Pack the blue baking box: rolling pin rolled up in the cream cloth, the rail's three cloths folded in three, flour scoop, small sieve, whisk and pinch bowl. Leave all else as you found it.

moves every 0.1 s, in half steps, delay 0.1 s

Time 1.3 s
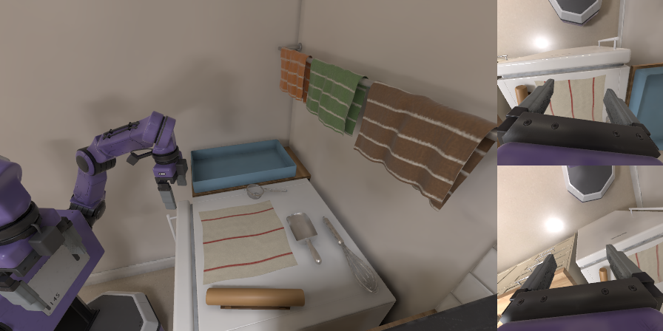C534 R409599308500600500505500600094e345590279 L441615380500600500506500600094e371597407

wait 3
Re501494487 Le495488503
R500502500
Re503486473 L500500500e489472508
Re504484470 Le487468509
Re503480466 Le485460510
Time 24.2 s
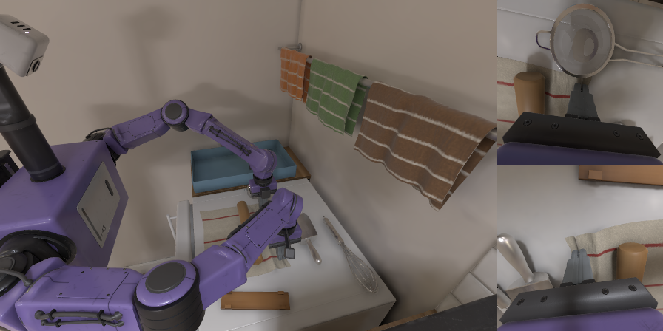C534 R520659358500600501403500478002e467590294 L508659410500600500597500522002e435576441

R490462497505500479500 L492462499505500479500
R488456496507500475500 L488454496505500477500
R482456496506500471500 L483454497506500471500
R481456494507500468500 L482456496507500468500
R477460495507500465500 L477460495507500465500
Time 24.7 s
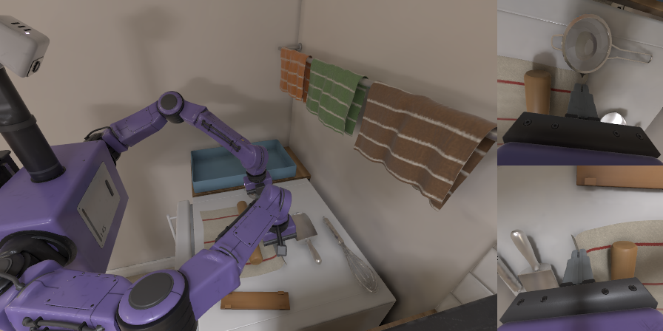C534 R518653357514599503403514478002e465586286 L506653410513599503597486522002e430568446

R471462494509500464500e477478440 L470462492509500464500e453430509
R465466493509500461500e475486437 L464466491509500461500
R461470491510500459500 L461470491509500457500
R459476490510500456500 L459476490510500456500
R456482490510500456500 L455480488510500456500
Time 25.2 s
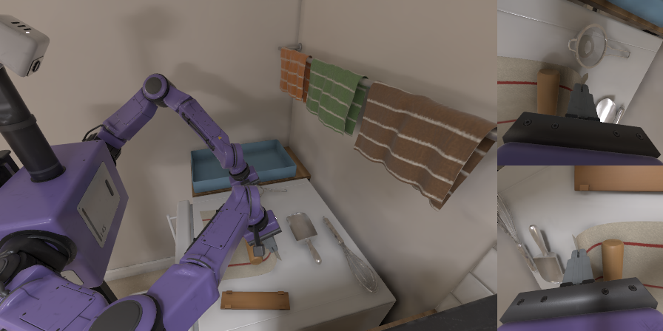C534 R513646356538592509410539480002e460581274 L501646409538592509589460521002e421554447

R454490491510500456500 L453488489510500456500e459440448
R454496491511500453500 L451496490510500456500e469456453
R455502492511500453500 L455504492510502456500
R459506494510500456500 L460508492509502454500
R464508494508498463500 L466508490507502461500
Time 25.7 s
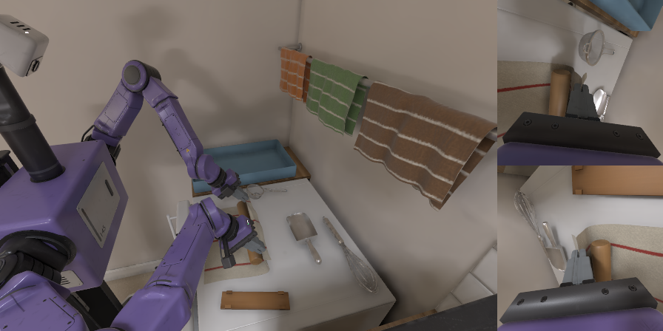C534 R504644354565575514427567484002e456581266 L491643407564575516573434516002e413542438

R468508493508498470500 L469510488504502468500
R471508494507500475500 L473510490504500475500
R474510494507500478500 L474510491504500478500
R478512496505500479500e504528499 L478510493504500478500
R483512497503500480500 L482510496503500480500
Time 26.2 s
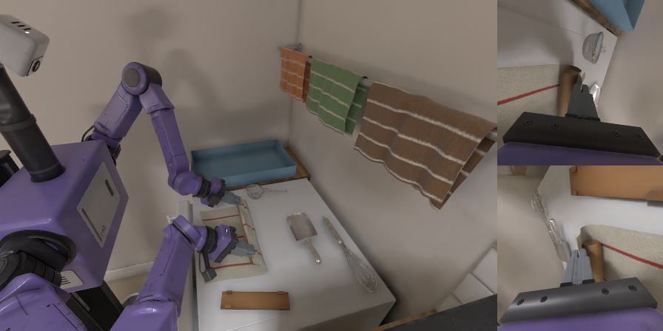C534 R497645353579558518443581487002e455585263 L485645405579558518557419513002e415543433

R489508498502500486500 L489508495502500486500
L494504499501500492500
L497502500
R497500500500500497500
hold
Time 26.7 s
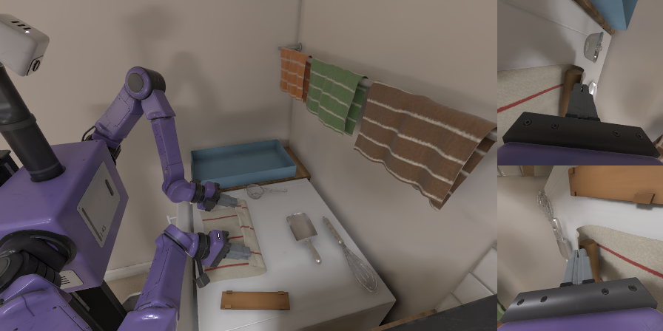C534 R495647352584550519451586489002e456589263 L483647405584550519549414511002e418545430

hold
hold
hold
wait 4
R500500500500500500506 L500500500500500500506
hold
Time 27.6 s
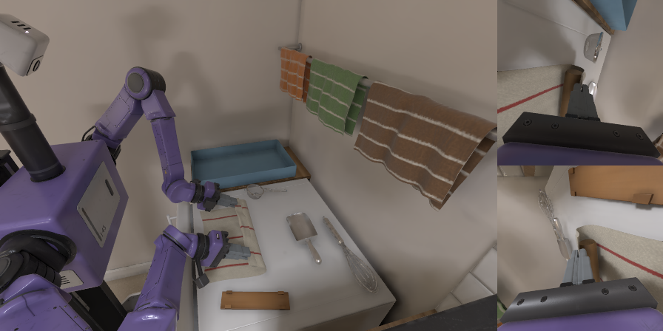C534 R495647352585550520452587489002e456589263 L483647405584550519549413511004e419545430

hold
hold
R500500500500500500507 L499500498500500500507
R497502500 L497500500
R497502500500500500507 L496502498500500500507
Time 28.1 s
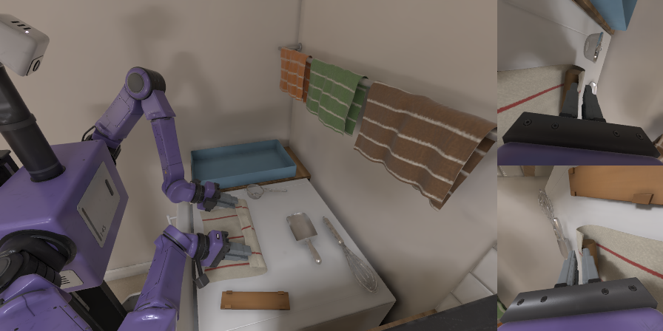C534 R495647352585550520452587489013e456589263 L483647405584550519549413511013e419545430

R494502499 L494502499
R494500499 L494502499
R492502499498500504500 L492502499500500503500
R488502496499500508500 L488502496499500506500
R483504497497500510500 L483502497499500508500
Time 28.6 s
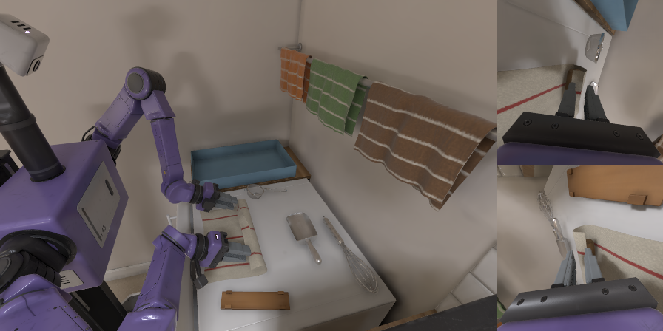C534 R494647352584551519451586489020e456589263 L482647404584551519549414511020e419545429

R480504497498500511500 L480504497497500510500
R479504495497500510500 L479504495498500511500
R479504495498500511500 L480504497496500512500
R479502495498500514500 L480504497496500515500
R480502497497500517500 L480502497496500518500
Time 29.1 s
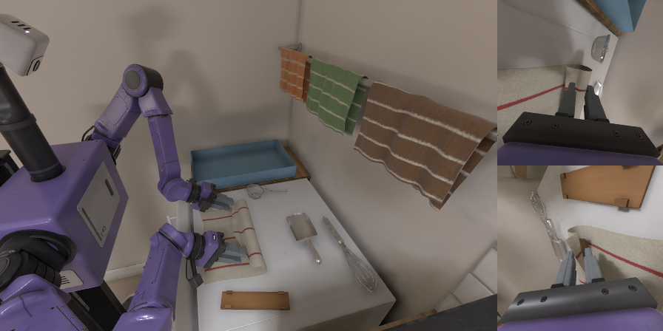C534 R490648351580557518445582487020e455588263 L478648404580557518555418513020e417544430

R480500497497500520500 L480502497497500520500
R482500496495500521500 L482500496497500520500
R482498496495500521500 L482498496495500521500
R483498497496500518500 L484496494496500518500
R489498498496500512500 L488496496496500512500
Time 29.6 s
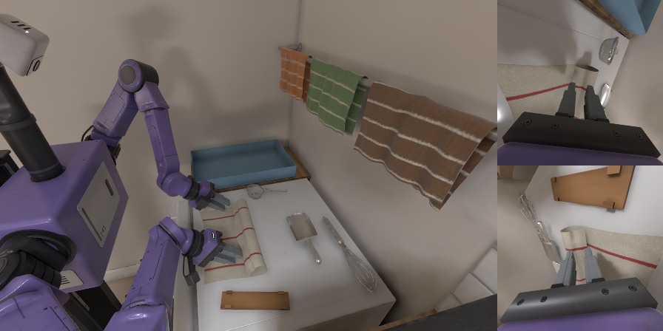C534 R486648350572567517434574485020e454585261 L474648403572567517566426515020e413541433

hold
L497500500
hold
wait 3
Re503500500 L500502500e506496498
Re504496502 Le515494497
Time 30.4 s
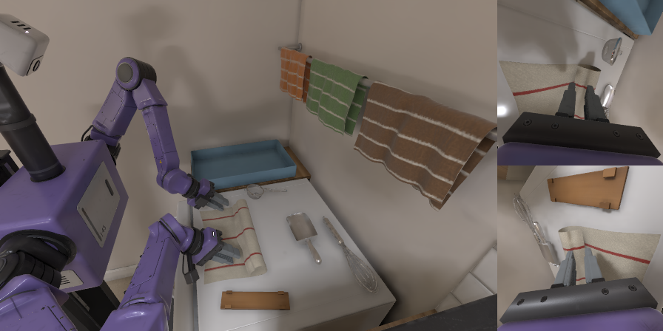C534 R485648350569570516431571484020e454584261 L473648403569570516569429516020e411540435

Re505490504 Le523490494
R500502500e507484507 Le527488493
Re509480509 Le533486491
Re510478510 Le537486491
Re511474512 Le540484491
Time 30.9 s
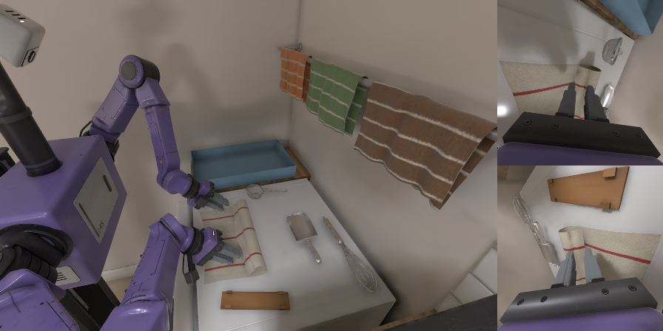C534 R485648350569570516431571484020e455582262 L473648403569570516569429516020e415538433

Re511472512 Le542486490
Re511472512 Le541486488
Re509472513 Le539488489
Re509472513 Le536488489
Re509474513 Le535490490
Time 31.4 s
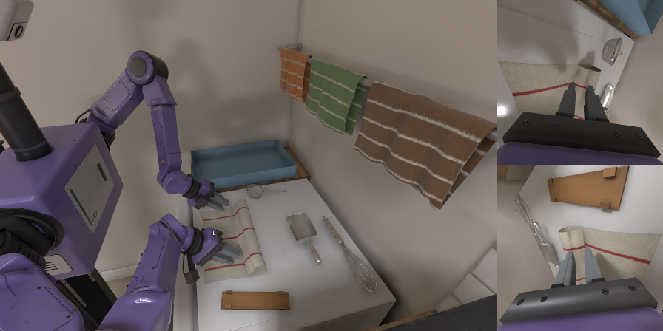C534 R485648350569570516431571484020e457577264 L473648403569570516569429516020e423535431

Re509474513 Le533490491
Re508474514 Le532490490
Re508474514 Le530492491
Re506476513 Le526492492
R499498498e504480509 Le521494495
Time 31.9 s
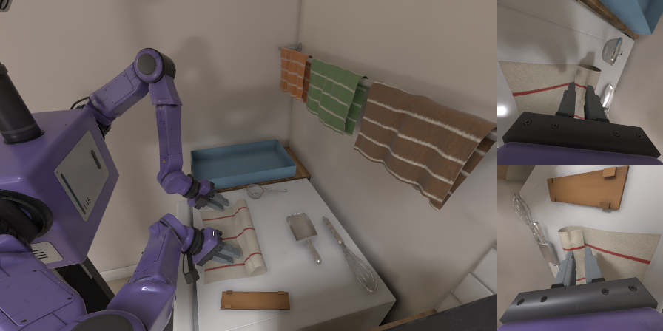C534 R485648350569570516431571484020e459571267 L473648402569570516569429516020e430533429

Re503484508 L500498500e515494497
Le510496497
R498498501
hold
hold
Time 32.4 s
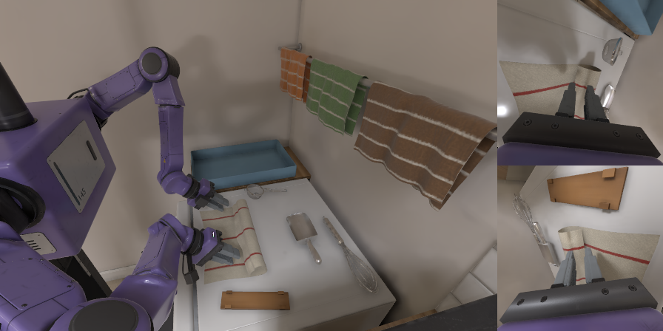C534 R485648350569570516431571484020e460568269 L473648402569570516569429516020e433533428

hold
R504490517496500512507 L509490489498500514507
R508482531494500526513 L518482477494500526513
R511476544491500536500 L528476470491500536500
R511476546492500540507 L529476468490500541507
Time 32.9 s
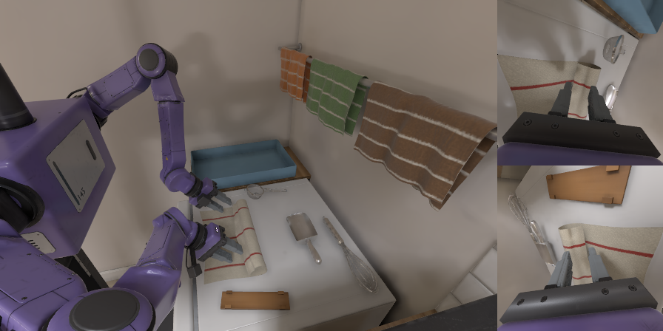C534 R486647352564576514426565483033e461566271 L475647401563576515574435517033e432530428

R513480540490500541500 L529480472490500541500
R515486531491500543504e510472527 L528484478490500541504
R518492522491500543500e507484524 L528490485487502541500
R519498513492500545504e507492524 L527496493488502542504
R521500509491500546500e507494524 L526502499487502544500
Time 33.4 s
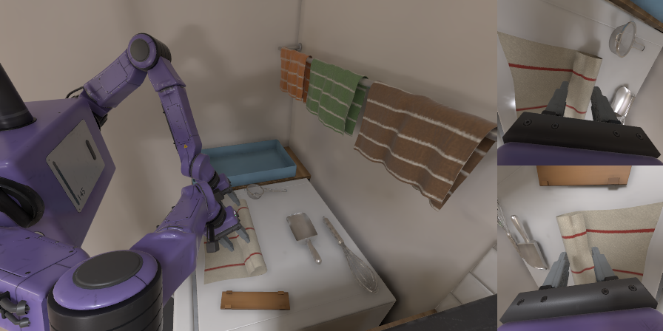C534 R489644359540591509411541479048e463559277 L480644396539591510589459521049e428524428

R523502508491500546504e509500530 L522504504488500545504
R522504507489500547500e511508536 L521506505487500548500
R522502507491500546504e512512541 L519504506487500548504
R522504507491500546500e513516550 L521506505487502548500
R522506507491500546504e513522557 L521506505489502547504
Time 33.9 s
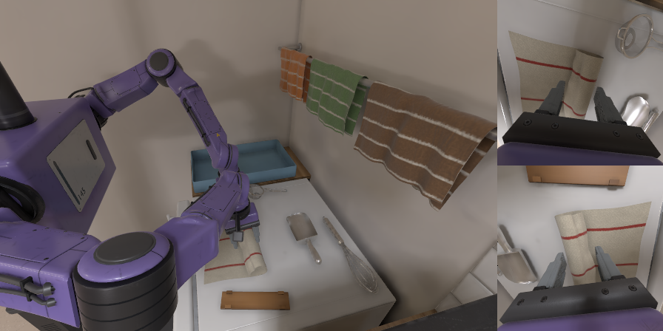C534 R494644360509600502403509478056e465559284 L485644397509600503597490523056e432536441

R522506507489500547500e511528561 L522508507489500547500
R523506505489500547504 L523508505489500547504
R525508507491502546500 L523510505488500545500
R523510505492502545500 L522510504488500542500
R516506506496500532500 L517508503490500531500
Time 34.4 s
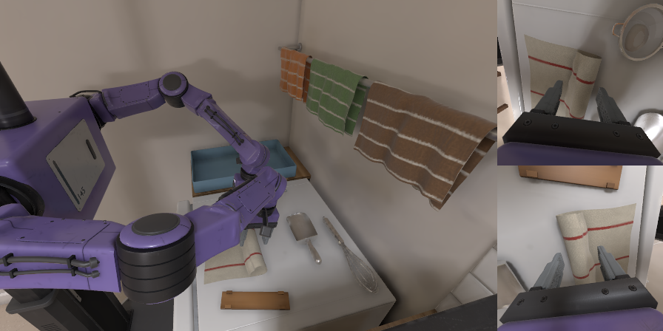C534 R498646361477597494405477479064e467565296 L490646398477597495595523522064e438552440

R508502504498500518500 L508504501
hold
hold
hold
hold
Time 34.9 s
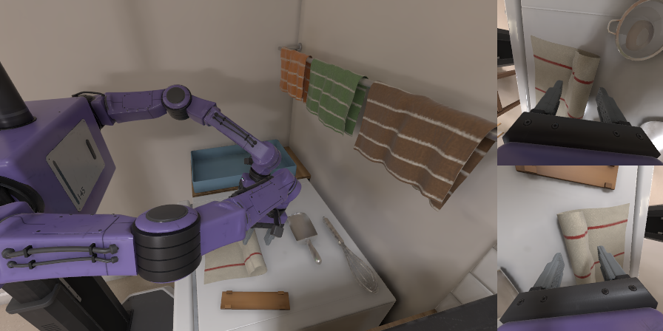C534 R500646362467594493408466479064e467569304 L492646399467594492592534521064e440561434

R497518500 L497518500
R493536497 L492534499
R489546498 L489546498
R490544497 L489544498
R493534497 L492534499
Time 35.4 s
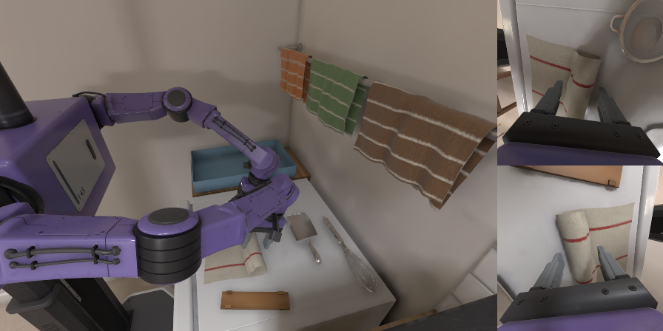C534 R499652362466594493408466479064e467571305 L491652398467594492592534521064e440563434

R494524499 L494524499
hold
R497506500
hold
R500500500500500500460 L500500500500500500460
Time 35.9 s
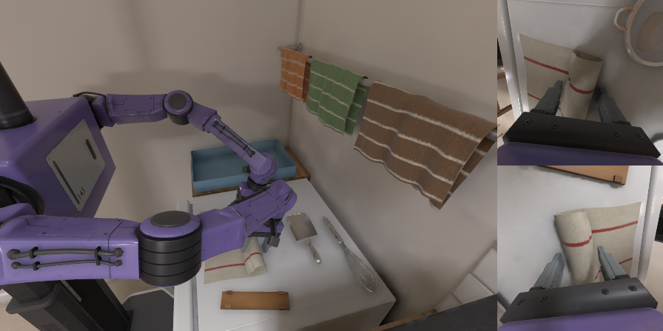C534 R498655362467594493408466479064e467573305 L490655398467594492592534521064e440566433

R500500500500500500460 L500500500500500500460
R500500500500500500460 L500500500500500500460
R500500500500500500490 L500500500500500500490
R500498500500500500490 L499500498500500500490
R500498500500500500490 L500500500500500500490
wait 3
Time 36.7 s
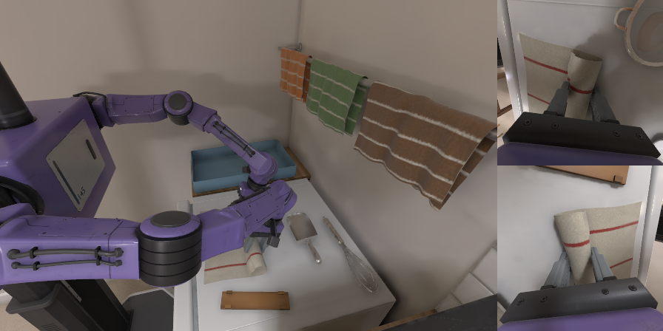C534 R498656362467594493408466479041e467573305 L490655398467594492592534521041e440566433

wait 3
R497492500499500496500 L497494500502500496500
R496486501501500492500e503490480 L496486498503500493500
R494482499502500489500e503484473 L494482499502500489500
R492480499504500488500e504482470 L493480497504500488500
R492484499504500488500e502482472 L493482497504500488500
R492488499504500488500e500482473 L493488497502500486500
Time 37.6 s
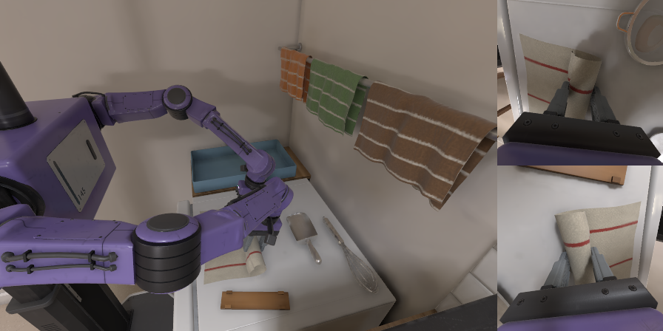C534 R497653361472596494407471479041e467570301 L489653398471596493593529521041e439561436

R494492499505500479500e500484466 L494492499505500479500
R497496500506500471500 L497496500508500470500
R497498500508500463500 L497498500508500463500
R497498500508500460500 L496498498510500459500
R494498499510500459500 L496498498510500459500
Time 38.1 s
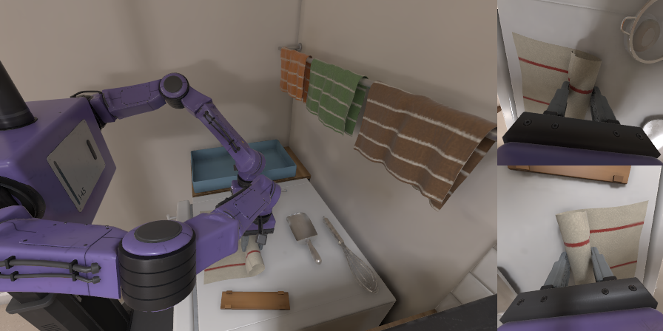C534 R497652361487599497403487478041e467567294 L488652398487599497597513522041e437552440

R494498499510500459500 L496498498510500459500e485436486
R496498498510500459500 L496498498509500457500
R494498499510498459500e494488470 L496498498509500457500
R494498499510498459500 L494496499509500457500
R493498500510498459500 L493496497510500459500e483434407
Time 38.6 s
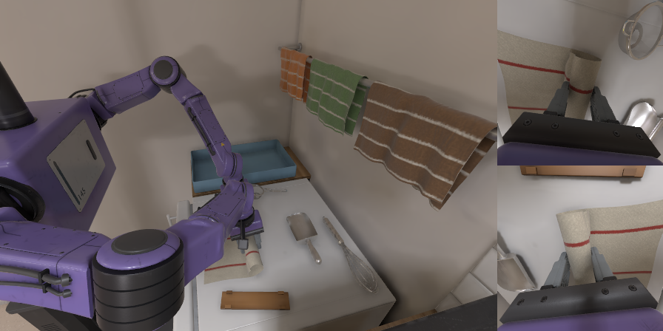C534 R496652361516599503404516478041e466562286 L488652398516599504596483522041e435539436

R492496499510500459500 L492496499510500459500e481446401
R492496499510500459500 L490496500510500459500e483464414
R490496500510500459500 L490496500510500459500e491484450
R490496500508500460500 L490496500508500460500e502504489
R494496499506500471500 L494496499505500469500e506510505
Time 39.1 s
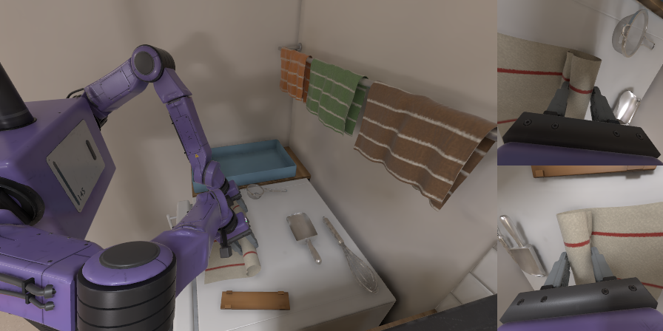C534 R495652361543590510413544481041e465562282 L486652397543590511587456520041e432530420

R497498500503500483500
hold
hold
hold
hold
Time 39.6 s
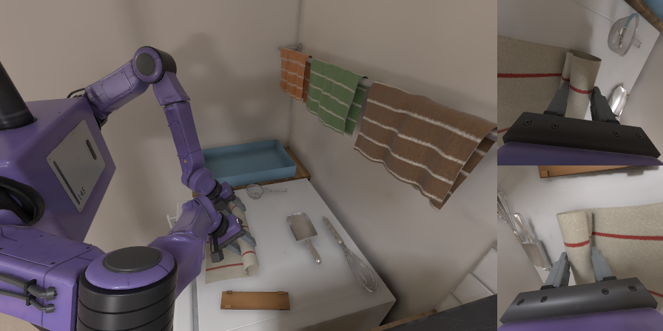C534 R494651361554583513419556482041e465563281 L486651397554583512581444519041e432531421

R494500499500500497500 L494500499500500497500
R490502500501500494500 L490502497501500494500
R489504498501500492500 L488504496501500492500
R489504498501500492500 L489504495501500492500
R492506499500500497500 L492506496
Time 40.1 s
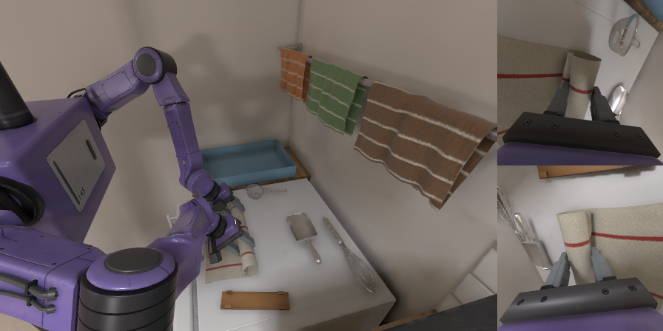C534 R493652360556582513420558482041e465564281 L485652397556582513580442518041e433531421

R492508499500500503500 L493508497498500501500
R494510499497500507500 L496510498497500507500
R496510501497500510500 L496510498497500510500
R496510501498500511500 L497510500497500510500
R496510501500500510500 L497508500499500508500
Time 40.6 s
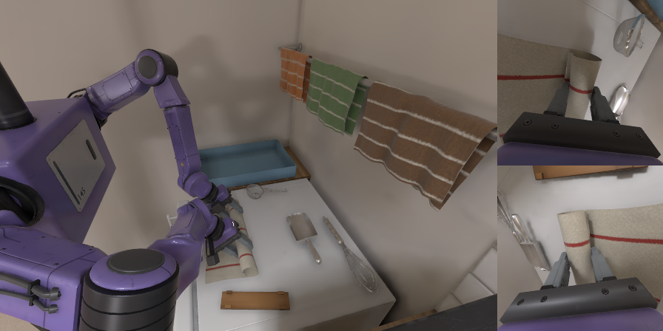C534 R492653360556582512420557482041e465564282 L483654397556582513580443518041e433533420

R497508500500500507500 L499506498499500506500
R498504501
hold
R498500501
hold
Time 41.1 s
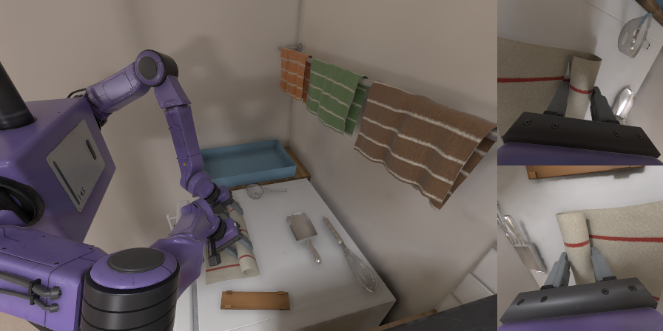C534 R491655360552585512417553482041e465564282 L483655397552585512582447519041e433533420

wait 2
R498498501 L499498498
R498498501500500500514 L499498498500500500514
R498496501 L499494498
R496496498498500501504 L494494499498500501507
R492484496 L492486499
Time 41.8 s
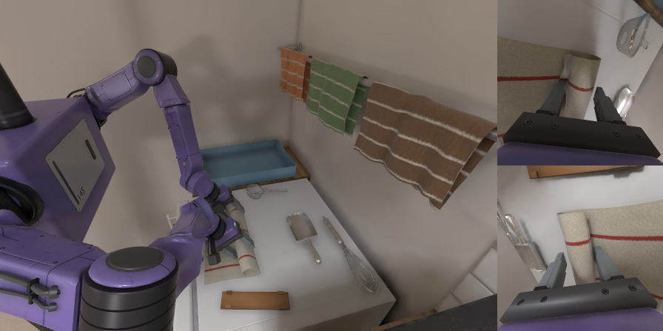C534 R491654360552584512418554481057e465564282 L483654396552584512582446519057e433532420

R487472495500500500503 L486472498500500500503
R479458495500500500500e494480485 L478458496
R477450495500500497509e493476480 L477450495502500499509
R489448498502500486500e495484482 L489450498504500488500
R508450501506500474508 L510452503506500474508
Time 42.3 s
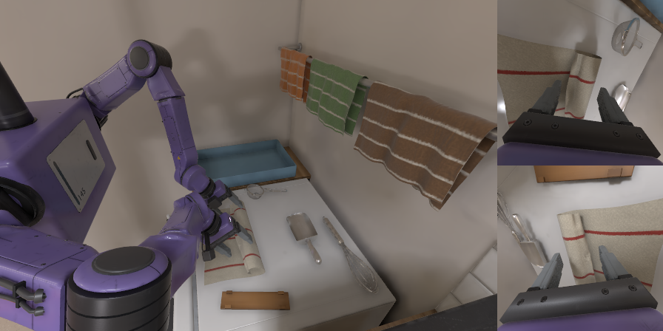C534 R488648359553584512418554481069e464561280 L480648396552584512582446519069e430527420

R530454508509500464500 L530456508509500464500
R545456512508500460509 L546456509508500460509
R556458514510500459500 L554458511509500457500
R559462514509500457508 L561460513509500457508e513522501
R562468515510500456500 L564466514510500456500e518532502
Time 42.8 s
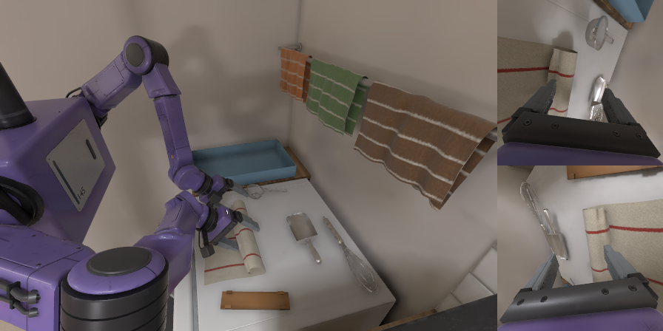C534 R495639361571568516433573485094e464560279 L487639397571568516567427515094e429525419

R562474515510500459500 L564474514510500459500e525542514
R558486513508500470500 L558486513507500468500e525544524
R555498512 L554498513e520538528
R550510511 L551510513
R550520511 L548520513
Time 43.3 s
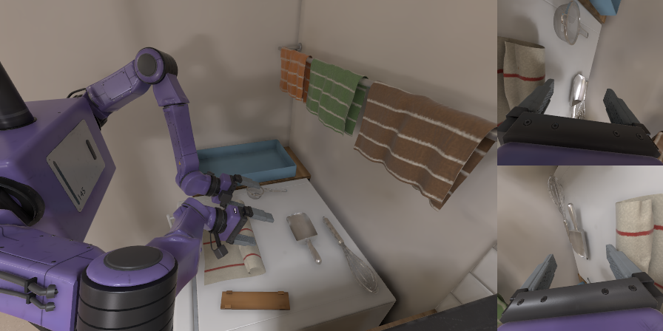C534 R507635364584551519451586489094e465563282 L499635400584550519549414512094e433532421

R550530511 L550530511
R547534511 L547534511
R535528507 L536528509
hold
hold
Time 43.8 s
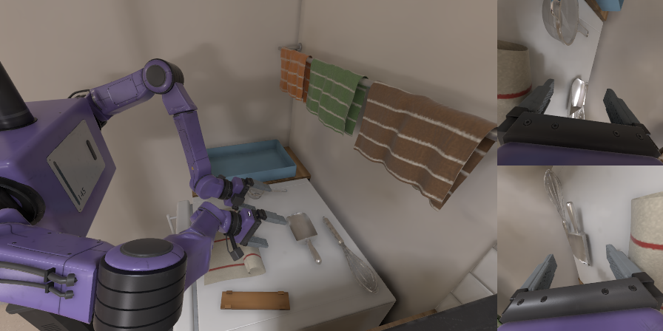C534 R516641366584550519451587489094e466565286 L508641402584550519549413511094e436539422

R500500500
hold
hold
R512510504 L511510502
R521518505 L521518505
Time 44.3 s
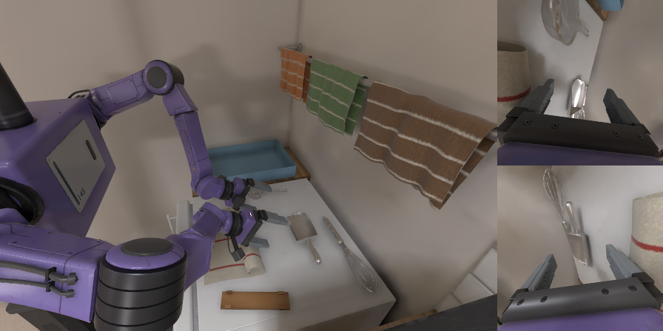C534 R516641366584550519451587489094e466565287 L508641402585550519548413511094e436540423

R522522507 L523522505
R515516504 L515518504
R500508500 L500508500
R487500495 L485498496
R477494495 L477492495
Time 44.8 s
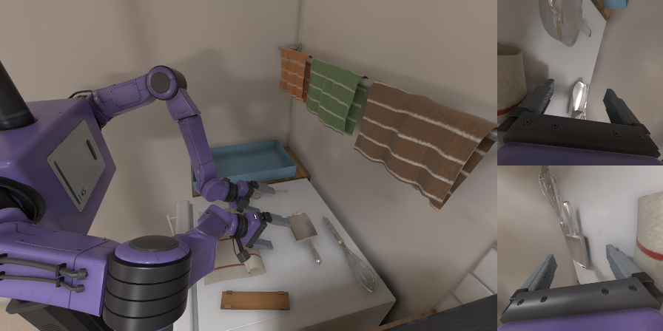C534 R519644366584550519451586489094e466567289 L511644403584550519549413511094e437543422

R473492492 L473492492
R471492494e497504485 L471494494
R471492494 L471492494
R472492495 L471492494
R471492494 L471492494
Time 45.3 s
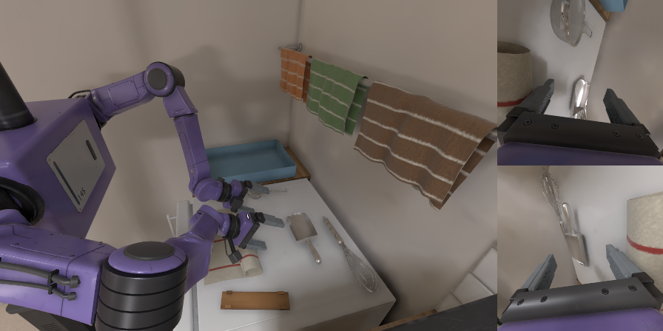C534 R514643365584550519451587489094e466567286 L505643402585550519549413511094e437541422

R471492494 L471492494
R471492494 L471492494
R471492494 L474492494
R473492492 L473492492
R473492492 L471492494
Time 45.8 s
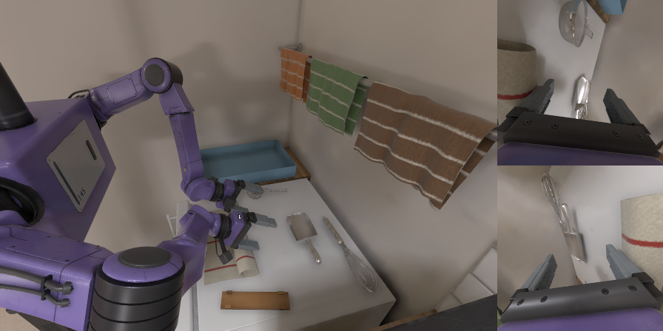C534 R508641364584550519451587489094e465566284 L500641400585550519548413511094e436538422

R474492494 L471492494
R480494497
hold
hold
hold
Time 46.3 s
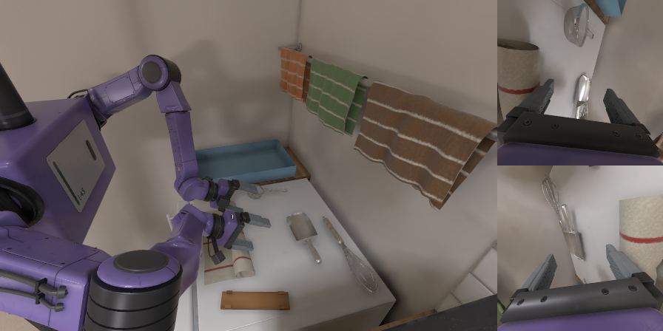C534 R504640363584550519451587489094e465566283 L496640399585550519548413511094e435536421

R492498499 L490498497
R482496496 L482496496
R477494495 L475494493
R474494494 L474494494
R473496492 L471496494
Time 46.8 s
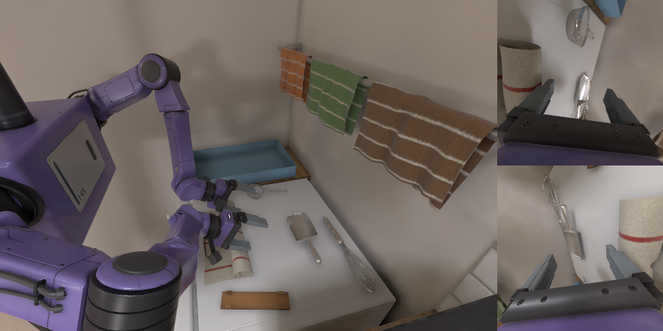C534 R501639362584550519451587489094e465566282 L493639399585550519549413511094e435536421

R471498494 L472498495
R471498494e496510491 L472498495e500498503
R471496494 L472498495
R471496494 L474496494
R474496494 L474496494
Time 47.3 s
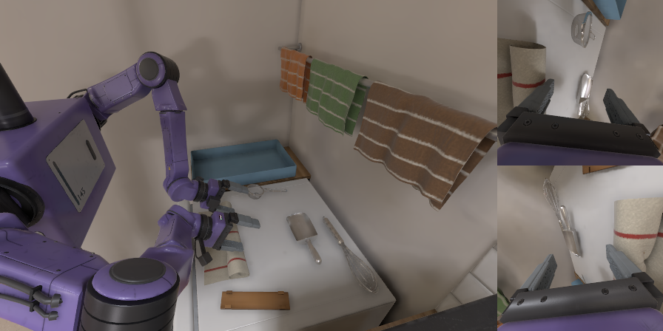C534 R496639361584550519451587489094e464567281 L487639398585550519548413511094e434534420

hold
hold
hold
hold
R500500500 L500500500
hold
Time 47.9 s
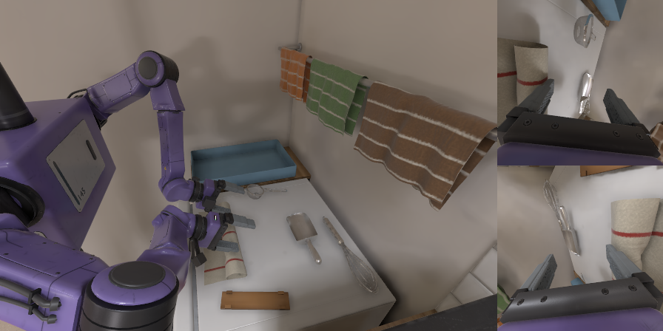C534 R493638360584550519451587489094e464568280 L485638397585550519549413511094e434534420

hold
L506494501
L517490503
L540496508
L559510514
L569526518
L566534514
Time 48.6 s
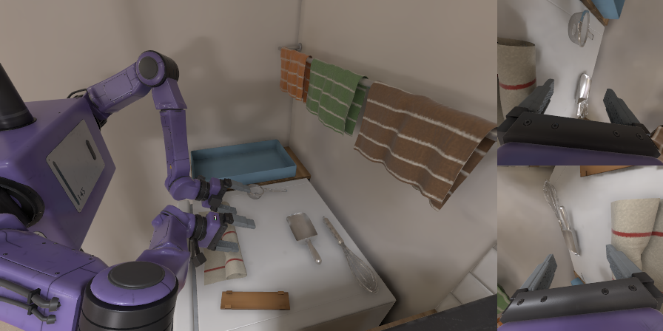C534 R493638360584550519451587489094e464568280 L491638398585550520548413511094e434534421

L547534511
L525528504
L507522503
L500514500
L497510500
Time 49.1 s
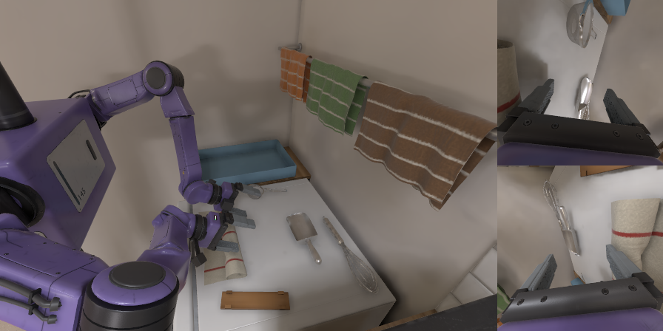C534 R493638360584550519451587489094e464568280 L498644400585550519548413511094e436540421

hold
hold
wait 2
R507492503
R518488504
R539496509
